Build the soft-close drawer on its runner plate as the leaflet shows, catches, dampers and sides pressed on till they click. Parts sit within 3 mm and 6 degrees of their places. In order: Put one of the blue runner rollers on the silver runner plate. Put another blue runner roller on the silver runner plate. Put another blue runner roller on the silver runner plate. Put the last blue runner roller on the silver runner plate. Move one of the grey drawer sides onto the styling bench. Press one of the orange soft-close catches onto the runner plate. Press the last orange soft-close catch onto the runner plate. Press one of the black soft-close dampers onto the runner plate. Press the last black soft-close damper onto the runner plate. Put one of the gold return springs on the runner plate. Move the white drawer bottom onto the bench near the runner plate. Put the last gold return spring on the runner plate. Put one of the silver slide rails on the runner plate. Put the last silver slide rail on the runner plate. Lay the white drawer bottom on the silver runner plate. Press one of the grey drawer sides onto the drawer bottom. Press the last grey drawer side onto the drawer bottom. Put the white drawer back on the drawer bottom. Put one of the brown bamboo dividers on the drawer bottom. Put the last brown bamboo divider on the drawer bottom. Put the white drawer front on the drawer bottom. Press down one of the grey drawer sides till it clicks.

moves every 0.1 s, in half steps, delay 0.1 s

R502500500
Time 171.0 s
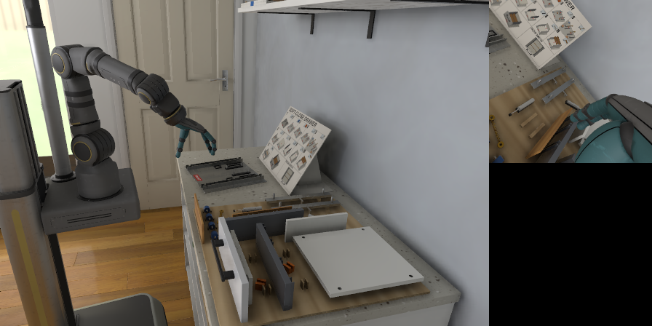C522 R464587487500600500593500537081t513490603i518589604m503590605e373527512

Rm500499500
Ri498500500m500484499
Ri496500500m500463488
Ri496500500m501452468
Ri497500500m502462462
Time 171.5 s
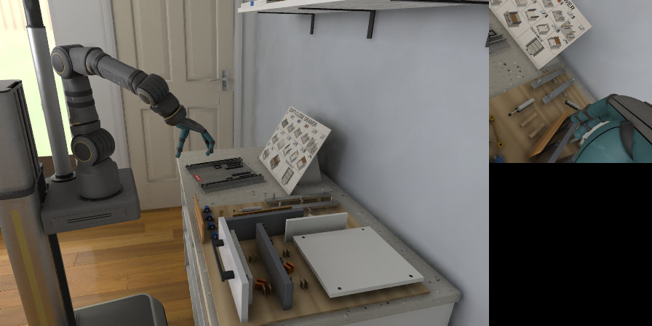C522 R464587487500600500593500537074t513490603i515589604m503564600e373527512

Rm502482471
Rm501495487
Rm500498494
Rm500500496
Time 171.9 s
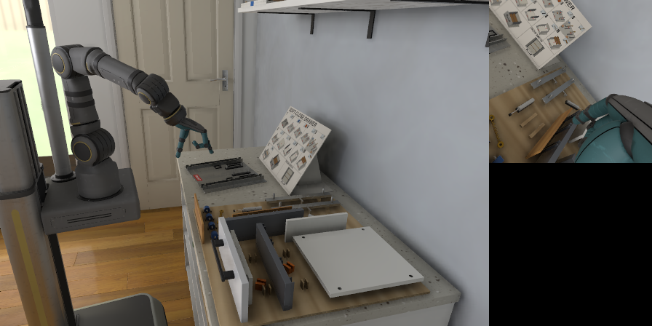C522 R464587487500600500593500537061t513490603i513589604m505537566e373527512

R514500502500508500500t500506501i499495501
R537502506500522500500t500511501i499489501
R559508509500540500500t500512501i500488501
R574518510500556500500t500513500i500487500
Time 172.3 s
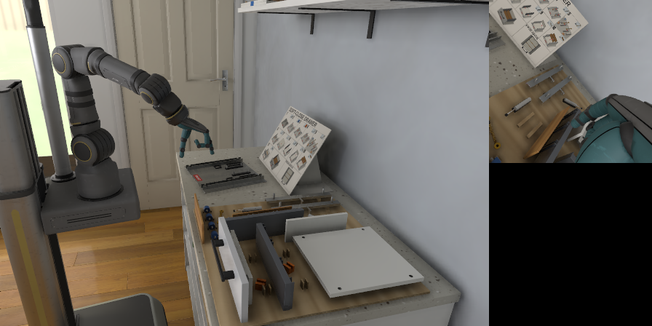C522 R466587488500600500595500531050t513497604i512581605m505537563e374527512

R574528512500568500500t500512500i500488500
R562536515500576498500t500505500i500498500
R548540517500580498500t500510500i500490500m500500499
R534542518500582496500t500502500i500497500
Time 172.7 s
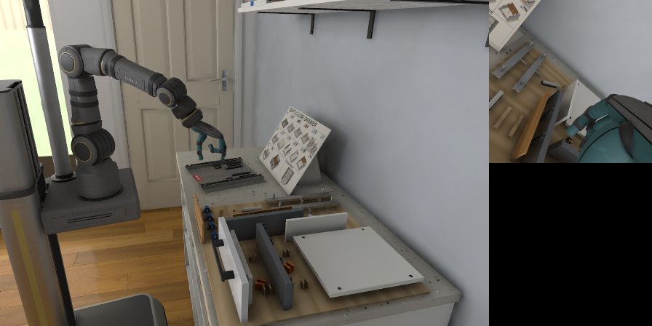C522 R477592489499600500600501496033t513508605i513571605m505537563e379527512

R524544517500582498500t500503500i500495500
R516546516500582498500t500504500i500495500
R508546513500582498500t501515498i502484498m500500498
R497546510498582496500t500502500i500498500m500500501
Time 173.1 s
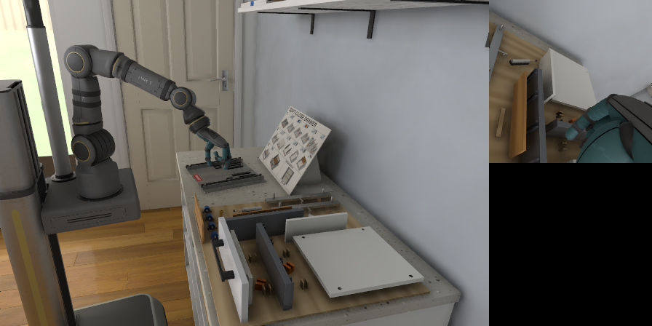C522 R480599492498600501589502455025t513513605i513564605m505537562e382527513

R487548508498584496500t500498500i500505500
R478550504498584496500
R472554503498584498500
R472560501498582498500
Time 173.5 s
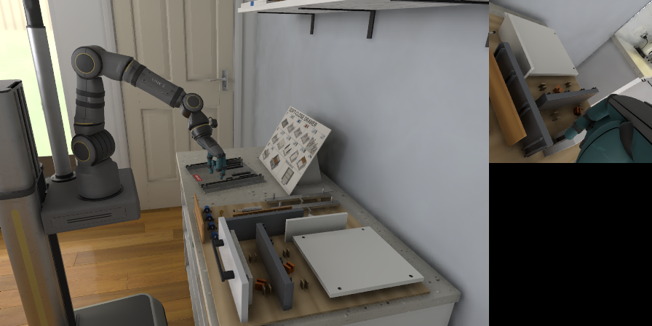C522 R478607493500600501561501421024t513514604i513565605m505537563e387528513

R478580500498572500500
R486606500498554500500
R494624499500532500500
R496630498500516500500
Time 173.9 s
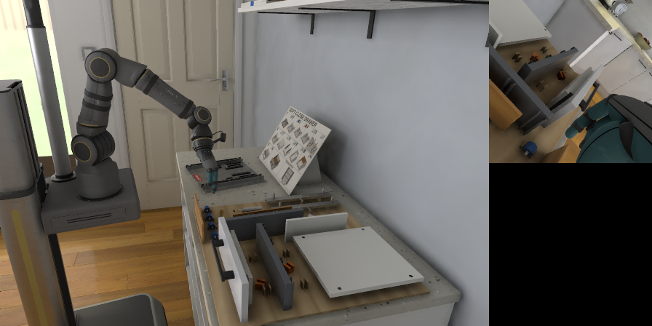C522 R474619494500600500529500404025t513514604i513566605m505537563e397530511

R498618500
R498600500
R498572500
R500542500
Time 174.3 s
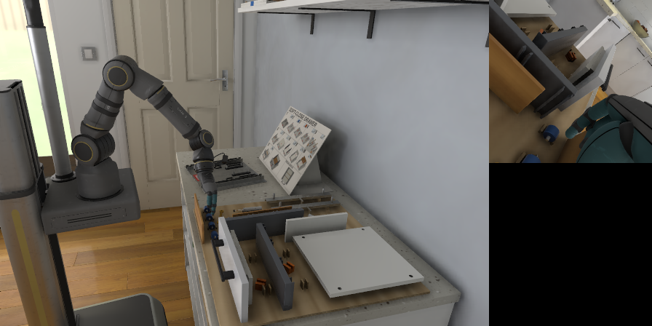C522 R474637494500600500525500403025t513514604i513566605m505537563e409535509

hold
hold
hold
hold
R500524502e515510492
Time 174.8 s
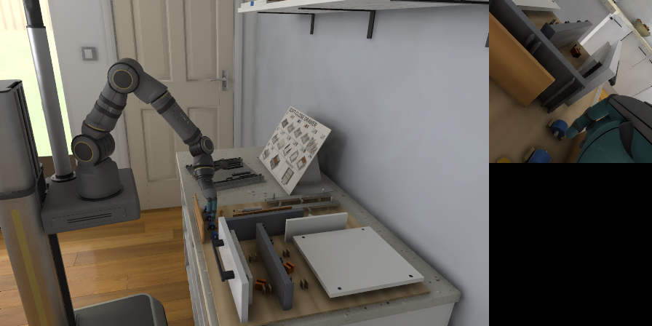C522 R474641494500600500525500403025t513514604i513566605m505537563e413536509

R502546502500498500500
R502558502
R502554502
R500538502
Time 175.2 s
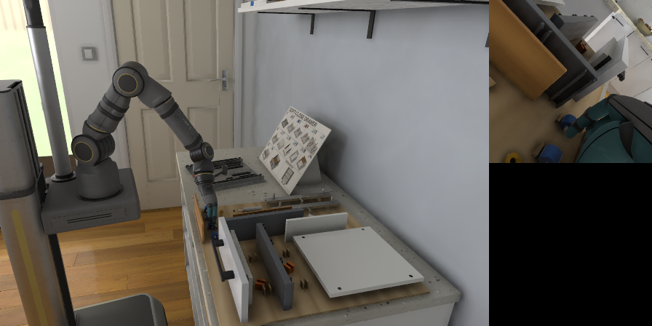C522 R474647494500600500525500403025t513514604i513566605m505537563e416539508

hold
hold
hold
hold
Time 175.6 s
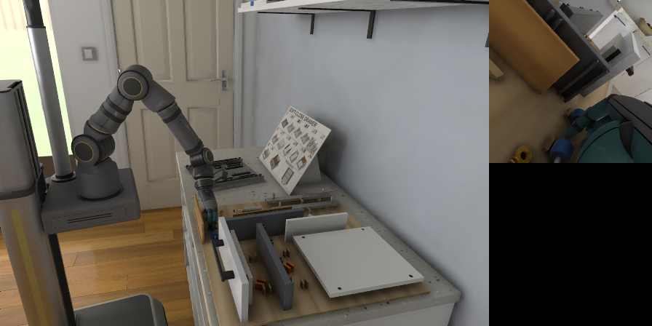C522 R474651494500600500526500403025t513514604i513566605m505537563e419541508

Rt500503500i500497500
Rt500506500i500495500
hold
Rt500505500i500495500
Rt500504500i500495500
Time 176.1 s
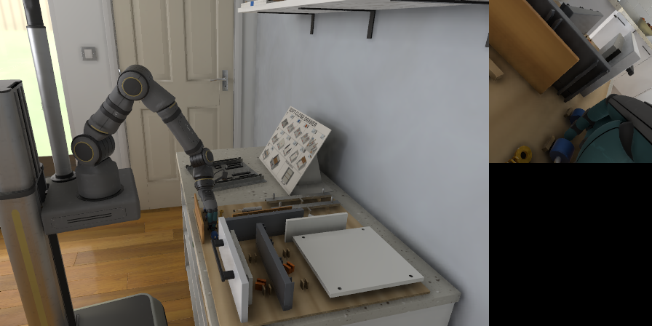C522 R474651494500600500526500403018t513519604i513561605m505537563e419541508

Rt500504500
Rt500504500i500495500
Rt500502499i500497499m500500499
Rt500507498i501493498m500500498
Rt501511497i502488497m500500497
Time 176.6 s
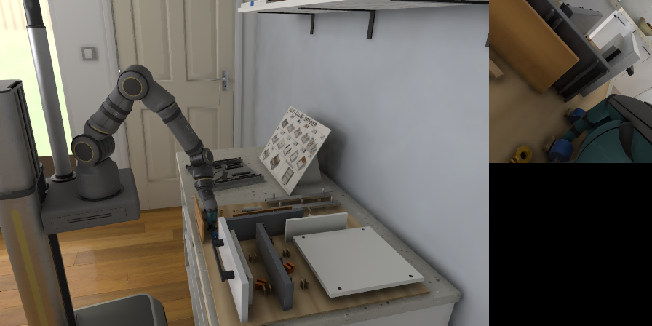C522 R474651494500600500526500403014t513521605i513558606m505537563e419541508

R500498500i501489497
R500484500t501512497m500500497
R500468500
R502448498m500500497
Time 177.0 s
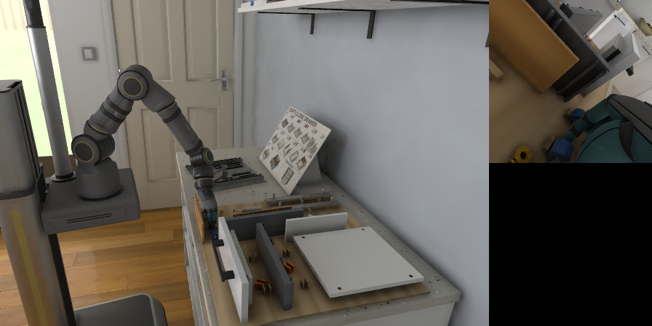C522 R474651494500600500526500403013t513521604i513557605m505537560e419541508

R500440498
R500450500
R500470500m500500498
hold
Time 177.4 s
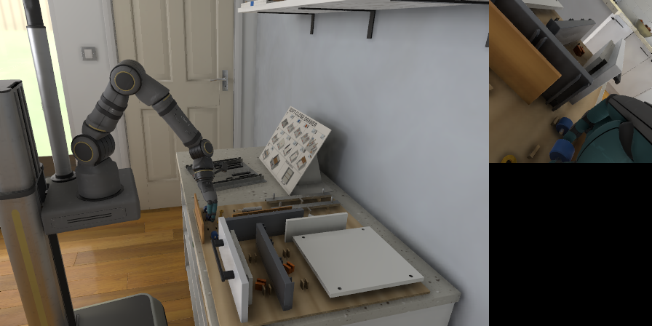C522 R474643494500600500526500403013t513522604i513557605m505537557e413537509

hold
Rm500500498
hold
hold
Ri502489497m500501498
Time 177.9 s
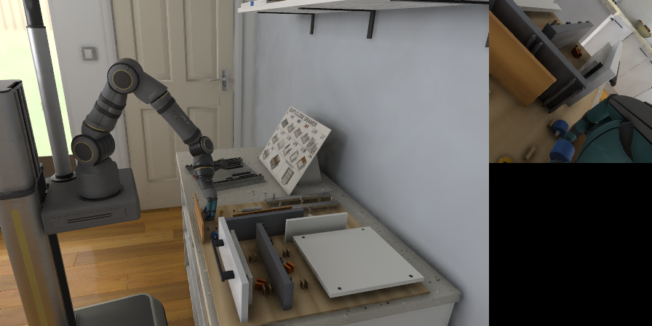C522 R474641494500600500526500403013t513522604i512557605m505537554e412536509

R500500514
R494500539500498500500
R490500572500496500500
R483498602500494500500
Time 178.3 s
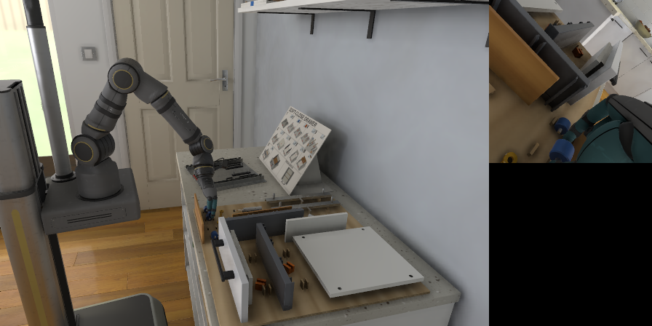C522 R474641497500600500526500403013t513522604i513557605m505538552e412536509

R480498625500492500500
R478500641500490500500e508504535
R475500650500488500500e514510537
R475500654500486500500
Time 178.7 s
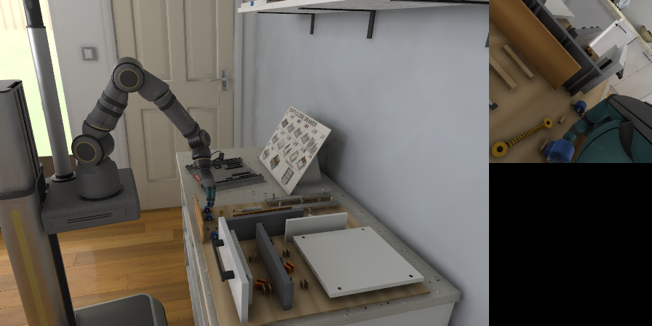C522 R471641516500600500530500405014t513522604i513557605m505538552e413536514

R473500656500486500500
R473500656502486500500
R473500656502486500500
R475502652502488502500
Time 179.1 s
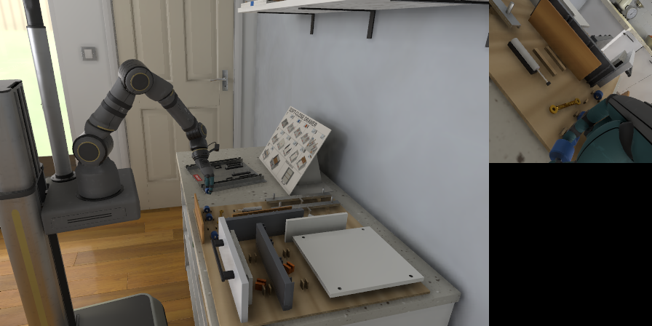C522 R467641540501600500537500407013t513522604i513557605m505538552e416539521

R476504644502490502500
R478508629500492500500e529542557
R482516607500494500500
R487524580
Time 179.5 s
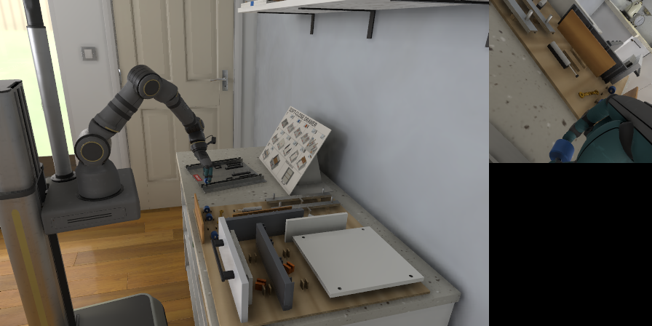C522 R463642562500600500542500409013t513522604i513557605m505538552e419544530

R492526551502496500500
R495518529502498500500
hold
hold
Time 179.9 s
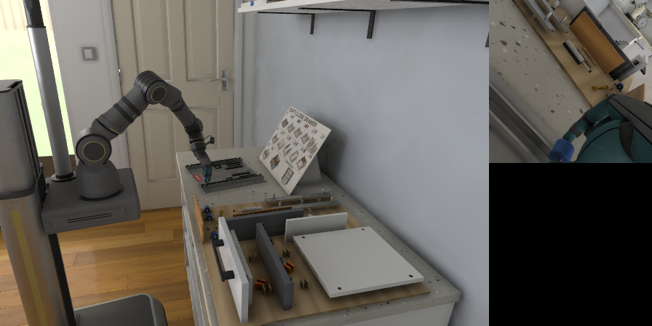C522 R462645570500600500544500410013t513522604i513557605m505538552e423549536

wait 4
R502500498
R502498498
hold
R502498498
hold
hold
R500502498
R500506496500502500500
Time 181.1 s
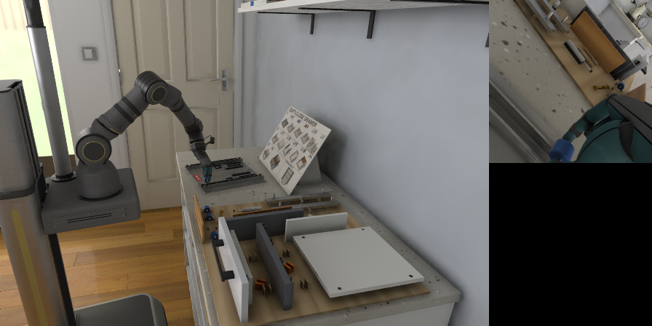C522 R462645570500600500544500410013t513522604i513557605m505538552e423550536

R497510494
R497512494
R500512496
R500512496
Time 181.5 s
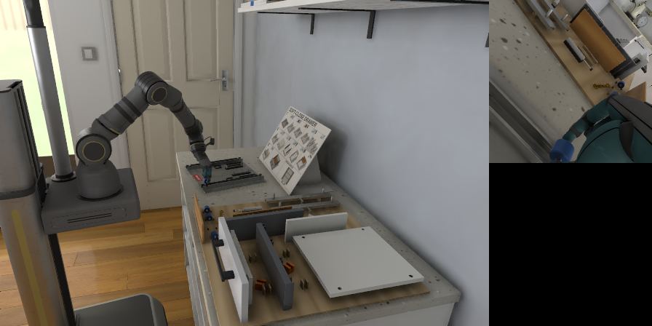C522 R462647570500600500543500410013t513522604i513557605m505538552e423550537

R500512498
R500514498
R500514500
R502514500
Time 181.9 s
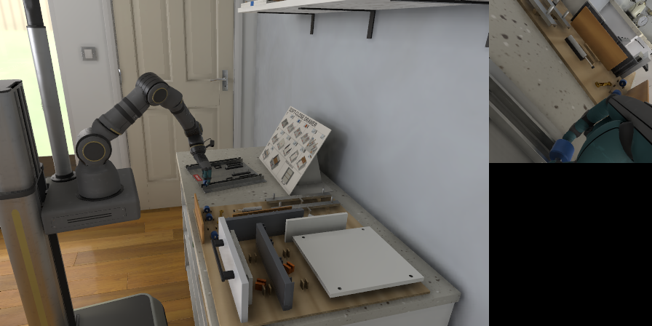C522 R461649570500600500543500410013t513522604i513557605m505538552e424551537

R502512500
R502512498
R500512498
R500510498
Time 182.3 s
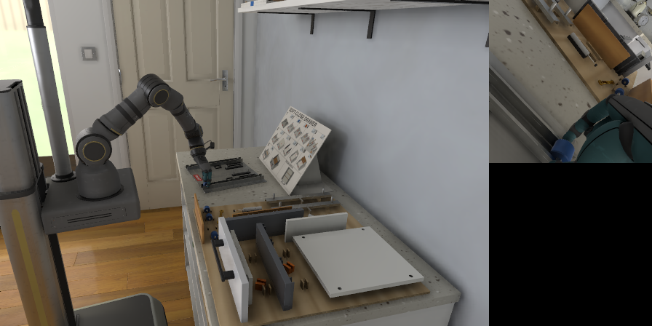C522 R462651570500600500543500410013t513522604i513557605m505538552e424552538

hold
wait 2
Rt500507499i500494499
Rt500501500i500499500
Rt500499500i500501500
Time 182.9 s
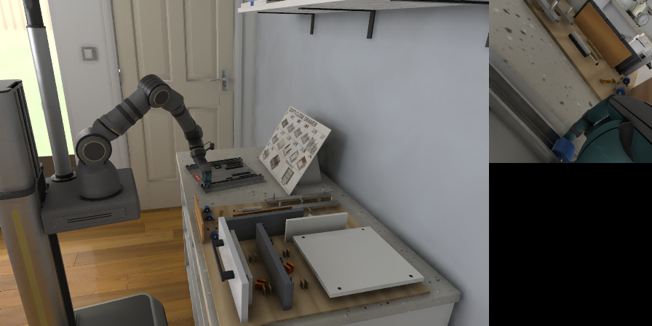C522 R462652570500600500543500410014t513521604i513558605m505538552e424553538

Rt500498500i500502500
Rt500498500i500502500
Rt500498500i500502500
hold
Rt500498500m500499503
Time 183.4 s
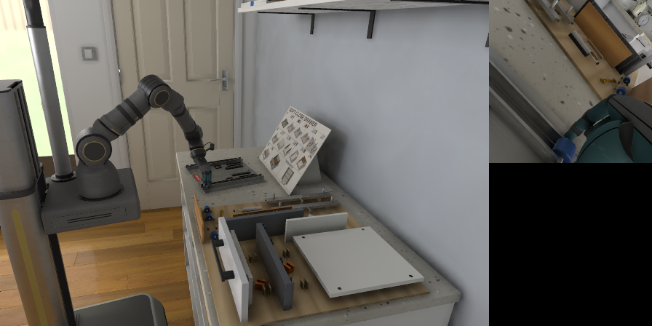C522 R461652570500600500543500410018t513518604i513560605m505538552e425553538

Rt500498500i500501500m500499505
Ri500501500
R502494500i500502500m500500505
R502482500t500499500m500500505
R500464500m500500505
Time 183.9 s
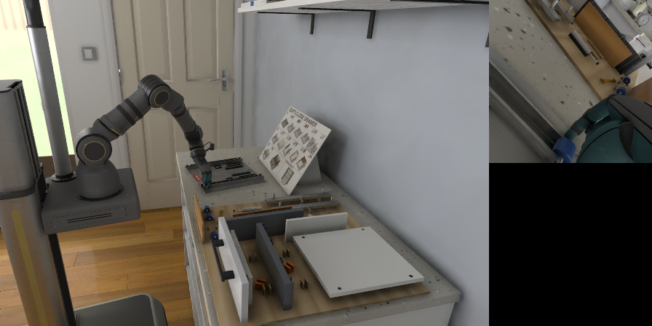C522 R461652570500600500543500410020t513517604i513562605m505537557e425553538

R500448498
R500448498
R500462498
hold
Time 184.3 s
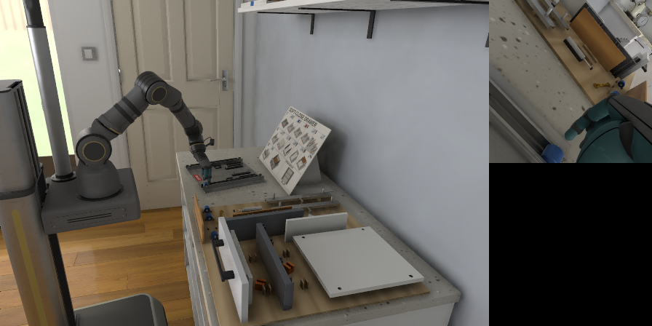C522 R462646570500600501543500410021t513516604i513563605m505537562e422549537

hold
hold
hold
R505492471500502502500t500497500i500502500
